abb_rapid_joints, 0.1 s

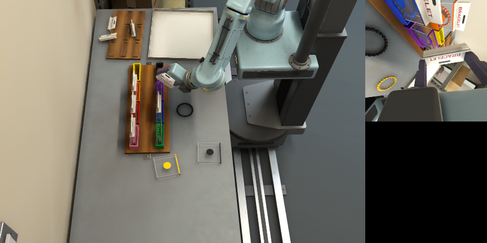R joints -61 39 -4 106 -74 65 10, 439 348 125, 59 -41 -70, 71 -15 69, 69. Torso joints 494. Base. Camera 440 1237 1281, -2 -53 -85, -100 3 0
MoveAbsJ [-61.2,38.5,-4.2,105.8,-74.0,64.6,10.3], vmax, fine, tool0;
g_MoveTo 68.7;
Set_torso [493.8];
Set_base [0.0,0.0,0.0];

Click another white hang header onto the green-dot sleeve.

MoveAbsJ [-65.6,40.2,-7.0,104.1,-83.0,67.7,-3.9], vmax, fine, tool0;
g_MoveTo 58.9;
Set_base [0.0,0.1,0.0];
